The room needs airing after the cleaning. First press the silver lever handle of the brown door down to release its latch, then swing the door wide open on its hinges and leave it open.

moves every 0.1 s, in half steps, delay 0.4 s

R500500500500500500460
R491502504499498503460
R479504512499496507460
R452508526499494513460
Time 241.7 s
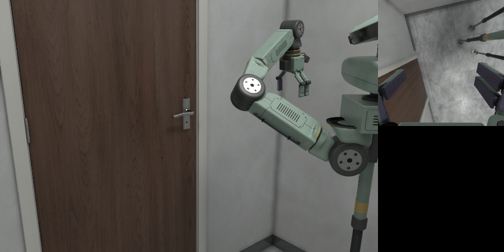C514 R602554597508599508546503411120e548544535

R424512541501490522460e507486492
R399518552501486530460e511478491
R389520556500484535460e514478496
R384520559500484535462
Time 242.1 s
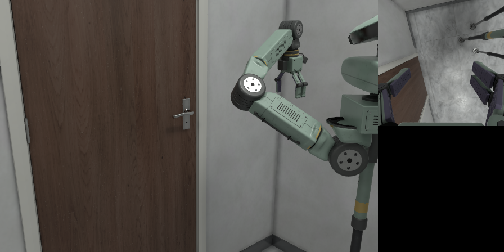C514 R598555600503600508548505412100e549543535

R380520561503484536500
R381518562504484538500
R383518562506484537500
R381518562507484539500
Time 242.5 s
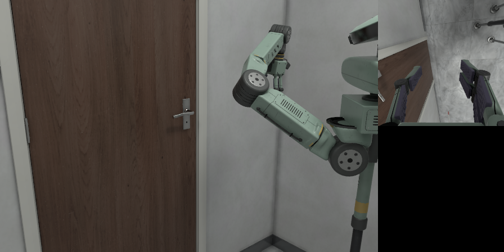C514 R575559611480598506555516418063e551539535

R379520563507486539500
R381518562508486538500e505512535
R382516564510486537500e496534544
R385518561510488537500e495540546
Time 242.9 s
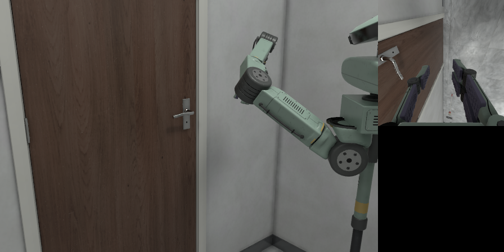C514 R550563624456590504558532425044e554538539

R396518556509490533500e500532539
R419512545509492529500
R442508533507496521500
R469504518503498512500
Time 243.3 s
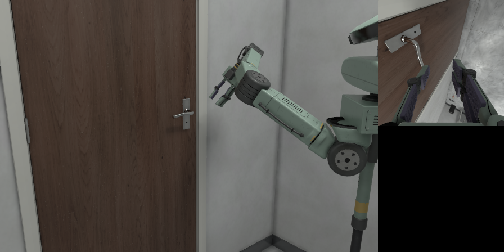C514 R529567635437577503556548432044e554541546

hold
hold
R500500500
hold
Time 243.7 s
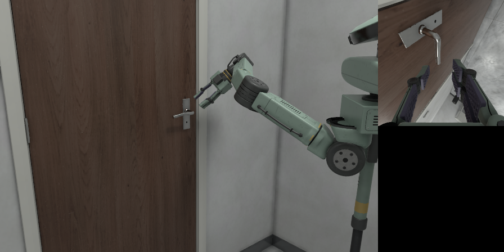C514 R513569643424565502550560437044e555547553

R487510501
R470524502
R449544503
R434556505
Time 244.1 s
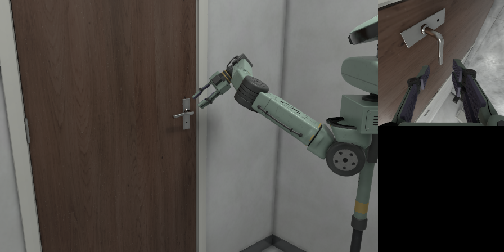C514 R513569644424564502549560437044e555547554

R432558504
R435552503
R451542503
R468528501501500502460
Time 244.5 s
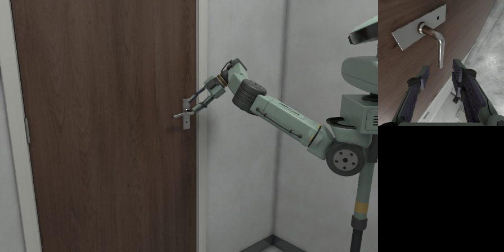C514 R505575644424565502550560438044e553549554

R481514502501500502460
R492508501502500499460
R496504502500502500460
hold
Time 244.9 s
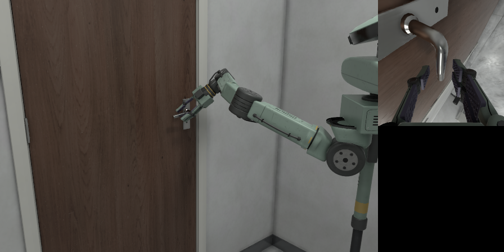C514 R492586645423564502549561438044e550557554

R500500500500500500500
hold
hold
hold
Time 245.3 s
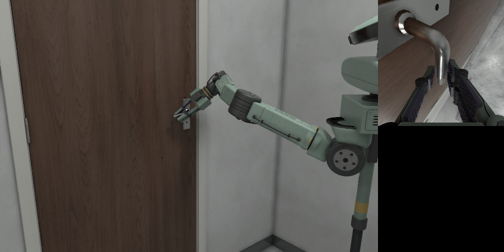C514 R491587645423564502549561437020e550557554

R500506500506500493500
R503512501513502485500
R503520501520502476500
R503524503524502471500
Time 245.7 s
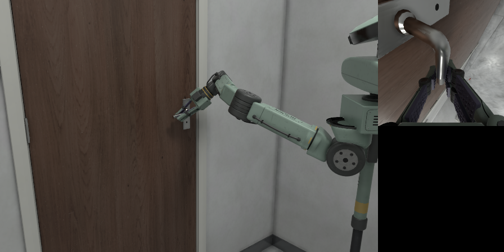C514 R491587645424565502550561438015e550558555

R505526506527502468500
R508526507526502466500
R509526509526502466500
R511526510526502466500
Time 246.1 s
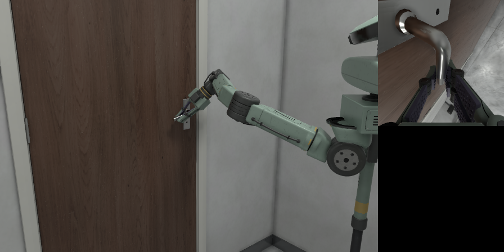C514 R491590645432572508557560444015e548559552

R512524512526500466500
R514524511527500468500
R514520511524500471500
R515516509518502477500
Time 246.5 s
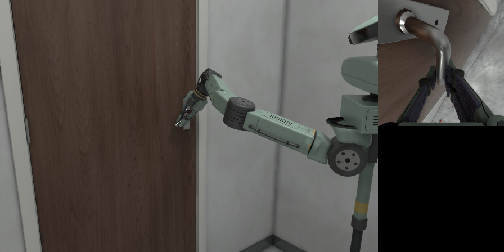C514 R493595646451584524571554455015e543565546

R514510502512502483500
R516506493505504491500
R524504476502508495500
R535504460502510495500e482518445
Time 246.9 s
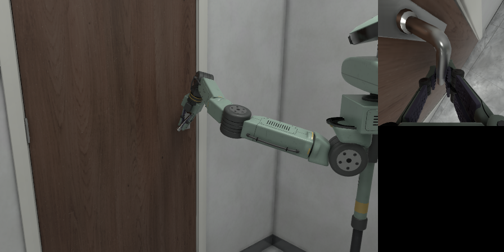C514 R495599647467587537580547463015e540570541

R543502439501514497500
R548502426498516501500
R548498412494518505500
R548496402490518511500
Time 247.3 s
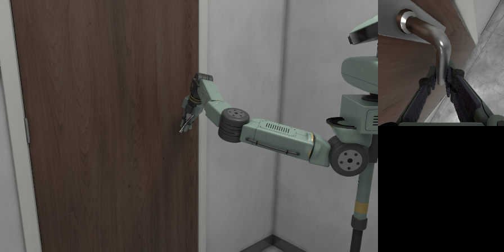C514 R498599642470587540579546460015e537572534

R544492393487520519500
R538490391485520524500
R533488393484518527500e515484401
R530486392485518529500e520490399
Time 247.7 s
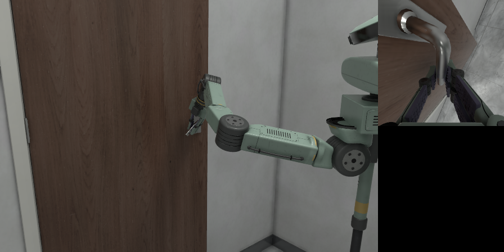C514 R507598625469586541571549450015e534572514

R527486394486518528500
R523486391487518530500
R520486388487516530500
R517486387489516529500
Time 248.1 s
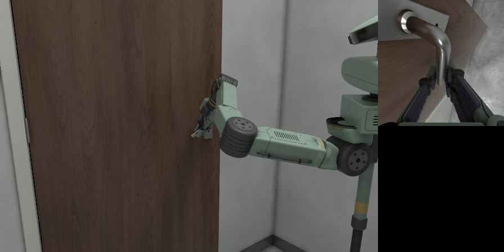C514 R513594602458582538552556436015e537570492

R514488384492516526500
R510490386493516523500e570544387
R505494386494516520500
R501496385497516517500
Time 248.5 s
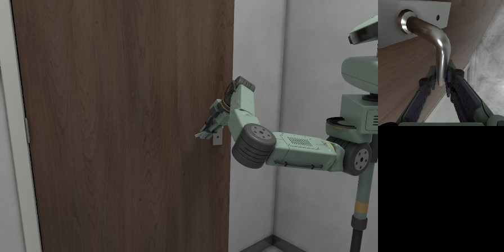C514 R517590579446574540529560426015e547570468

R498498383497516512500
R495500386498516510500
R488500387497516508500
R486500386497518508500
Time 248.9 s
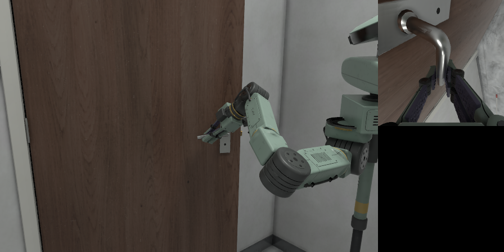C514 R519587556442567546509561422015e563582445

R481498386499518507500e572574474
R477498385498520505500
R471498388498520505500
R467498388500520504500
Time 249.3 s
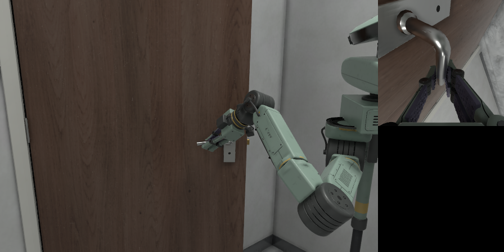C514 R518587535445565552498561421015e578595434

R463498389500520504500
R460498393500520504500
R459498400500518504500
R461498412500516504500
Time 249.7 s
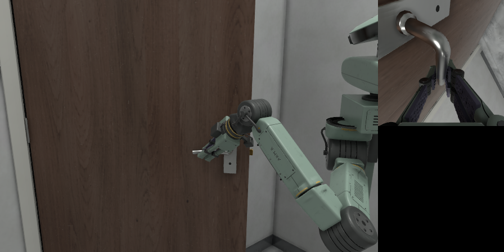C514 R513587509454565560485561422015e592609430

R466498430500514504500
R472498447500510504500
R481498467499508503500
R486498480
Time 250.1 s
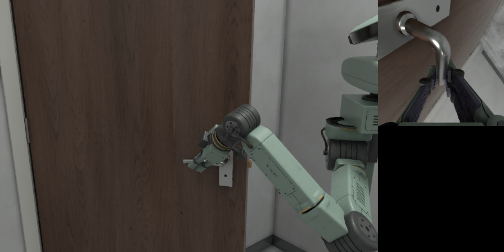C514 R505587488462565566474561425015e592610430

hold
R497498499
R498498501502500504500
R498498501
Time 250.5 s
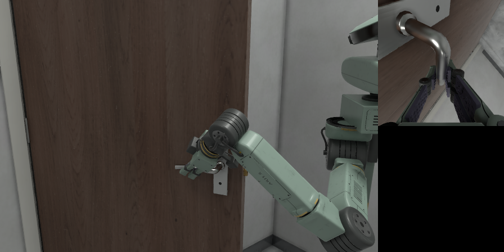C514 R501587479466565568470561427015e589607431

hold
R498498501502500504529
hold
R501494497
R504490489
R509484481498500501500
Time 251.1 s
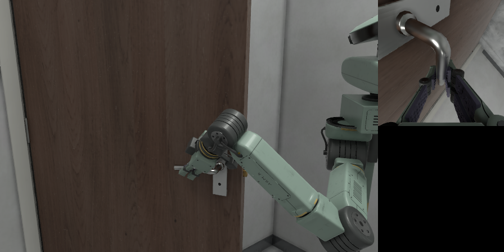C514 R501587479466565568470561427015e589607431

R520466462494498505500
R533450446490494511500
R551446438483490516500
R567448439476488520500
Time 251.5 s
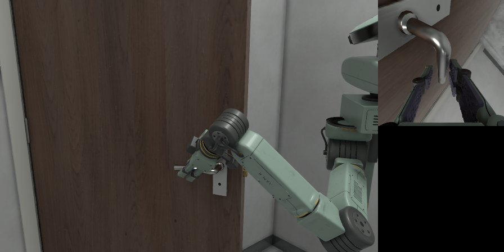C514 R501586478465564569469561427040e590606430

R581454446473486519500
R591460459473488514500
R599466477476490511500
R602470498481494506500
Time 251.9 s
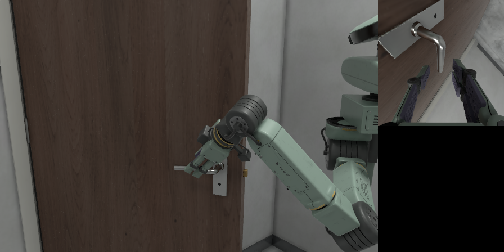C514 R509576467456567560468551420044e599601426

R599476525489496500500e565486493
R592480548495500498500e553482496
R582484570
R569490585499502498500
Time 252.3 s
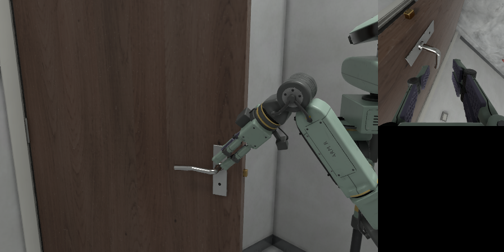C514 R526568460445570545470534411044e612599423

R553494597497500499500
R540496603496498502500
R523498608490496507500e500442500
R504500606484494509500e490422502
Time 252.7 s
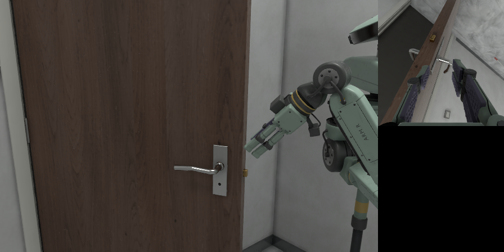C514 R546564468443573539472528408044e623596422

R479500590477492513500e481406506
R461500570471490513500e469396514
R450498545470490511500e468398521
R446498522471490509500
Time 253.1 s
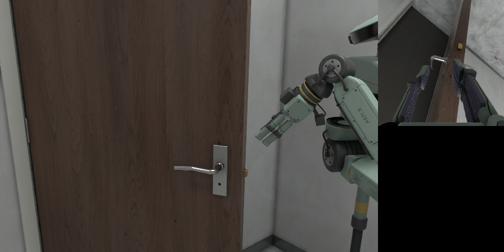C514 R554563491440573532474520406044e625583422

R446500498478492505500
R451500478484494503500
R460498461492494501500
R470498448496492502500
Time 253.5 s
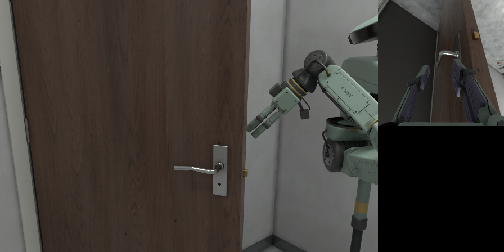C514 R546563504432573512481498402044e619562426

R471500432501488502500
R467500416501484502500
R463500409500482500500
R461500408500482500500
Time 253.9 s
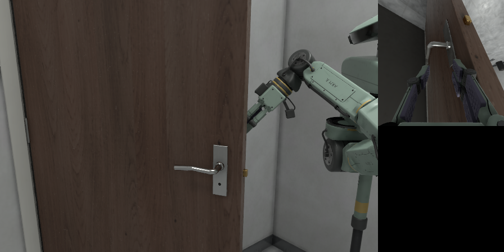C514 R537563499431572501486488402043e618561427

R458500411500484500500
R454500413498484501500
R450500413498482501500
R448498418500482500500
